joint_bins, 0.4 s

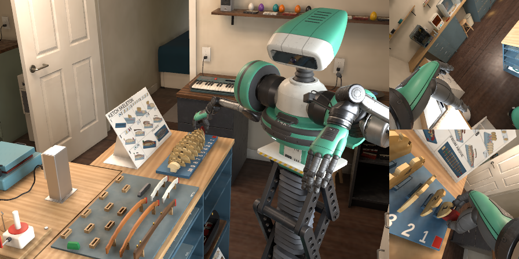R joints -42 23 90 54 62 -45 -53, -211 -784 52, -21 -13 -97, 50 -87 0, 29, tips 15 23 124, 23 67 125, 6 66 125, -10 43 56, -22 42 51. L joints 50 88 -15 128 83 -94 46, 370 335 486, -1 0 -100, -99 -16 1, 96, tips 15 12 123, 21 -106 124, 4 -106 125, -12 -107 122, -28 -104 102. Torso joints 443. Base. Camera 1248 894 1074, -59 -70 -42, -76 65 -1

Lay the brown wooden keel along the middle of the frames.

119 115 128 169 116 113 160 93 128 130 128 128 130 128 128 130 128 128 127 133 129 127 132 128 128 128 128 128 128 128 255 128 128 128 128 128 128 128 128 128 128 128 128 128 128 128 128 128 128 128
